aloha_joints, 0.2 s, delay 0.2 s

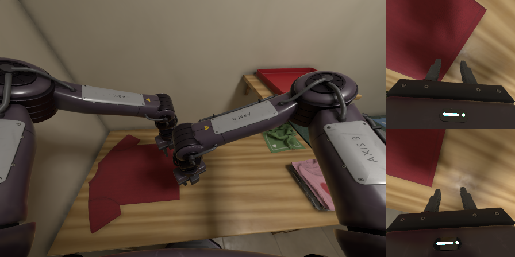R joints 104 9 -110 113 -70 1 -16, 364 12 111, 8 -1 -100, 47 -88 5, 43. L joints 112 20 -127 95 -59 18 11, 502 107 111, 0 0 -100, 48 -88 0, 43. Torso joints 730. Base. Head 0 45. Camera 138 1 644, 70 0 -71, 0 -100 0
[1.949, 0.355, -2.219, 1.651, -1.035, 0.311, 0.196, 0.39, 1.814, 0.152, -1.915, 1.967, -1.227, 0.024, -0.276, 0.39, 0.730, 0.000, 0.000, 0.000, 0.001, 0.787]

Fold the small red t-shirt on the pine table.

[1.859, 0.291, -2.220, 1.442, -1.038, 0.339, -0.178, 0.36, 1.730, 0.033, -1.901, 1.779, -1.235, 0.051, -0.077, 0.37, 0.731, 0.000, 0.000, 0.000, 0.000, 0.787]
